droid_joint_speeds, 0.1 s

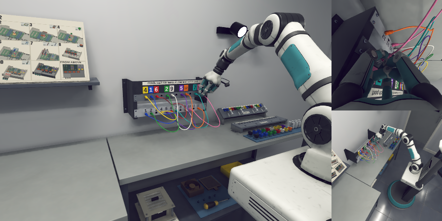R joints 20 41 65 29 64 -135, 765 -138 1117, 33 34 -88, -30 92 24, 7, tips 0 -6 144, -15 4 114, 6 10 149, -7 14 151, 20 7 89. Torso joints 703. Base. Camera -106 509 1308, 88 -40 -27, -41 -91 2

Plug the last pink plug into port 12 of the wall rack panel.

[0.01, -0.03, 0.04, 0.01, -0.01, -0.02, 1.00, 0.000, 0.000, 0.000, 0.000, 0.000, 0.000, 0.000, 0.000, 0.000, 0.000, 0.000, 0.000, 0.000, 0.000, 0.000, 0.000, 0.000, 0.000, 0.00]
